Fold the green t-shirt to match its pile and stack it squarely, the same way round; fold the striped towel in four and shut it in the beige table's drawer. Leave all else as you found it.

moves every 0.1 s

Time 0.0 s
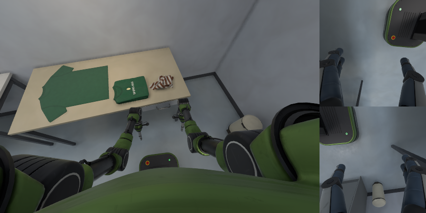C562 R547743337500600500487500599126t500425646i512574647m488574647e552653275 L458742318500600500513500401126t500575645i512426647m488426647e447654255 E493562

R500499499t500501500i500499500m500499500 L500499499t500499500i500501500m500501500
R500499500500505500500t500509500i500491500m500491500 L500499499500495500500t500491500i500509500m500509500
R500498500500512500500t500512500i500488500m500488500 L499498500500488500500t500488500i500512500m500512500
R500496501500519500500t500511500i500489500m500489500 L498497500500481500500t500489500i500511500m500511500
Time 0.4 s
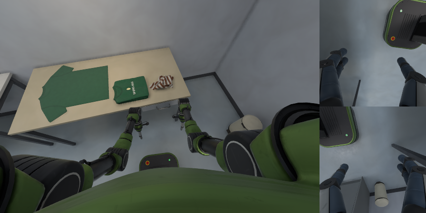C562 R547742337500600500495500600111t500435646i512564647m488564647e552653275 L458742318500600500520500402112t500566646i512436647m488436647e447655255 E493562

R500494502501522500500t500510499i500490499m500490499 L497495501500477500500t500489500i500511500m500511500
R500492504501523500500t500511500i500489500m500489500 L496492502500476500500t500489500i500511500m500511500
R499490505500524500500t500511500i500489500m500489500 L495490502500476500500t500489500i500511500m500511500
R500488507500524500500t500512500i500488500m500488500 L494488503500476500500t500489500i500511500m500511500
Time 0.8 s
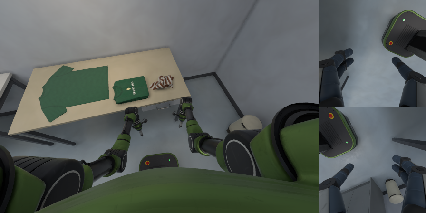C562 R547740339500600500521500598087t500447646i512551647m488551647e553653275 L457740319500600500546500411087t500553646i512448647m488448647e445655253 E493562

R500486508500524500500t500511500i500489500m500489500 L493486504500476500500t500489500i500511500m500511500
R500484509500523501500t500511500i500489500m500489500 L492484506501477500500t500489500i500511500m500511500
R499482511500524501500t500511500i500488500m500488500 L491483506501477500500t500489500i500511500m500511500
R499481512500524501500t500512500i500488500m500488500 L490481506500477500500t500489500i500512500m500512500
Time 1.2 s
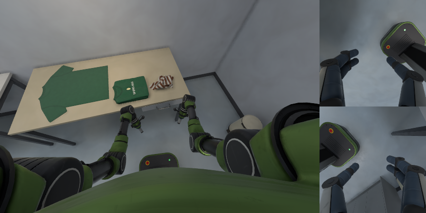C562 R547735342500600500547500588060t500461646i512538647m488538647e554653275 L454735321500600500568500427061t500540646i512461647m488461647e444655250 E493562

R499479513500524500500t500504500i500498500m500498500 L489480506500476500500i500507500m500507500
R500478513500523500500t500510498i500493499m500493499 L488478507500476500500t500491498i500507499m500507499
R500477514500523500500t500504500i500495500m500495500 L488477508500476500500t500496500i500504500m500504500
R500476515500524500500t500510498i500492499m500492499 L487476508500476500500t500491498i500507499m500507499
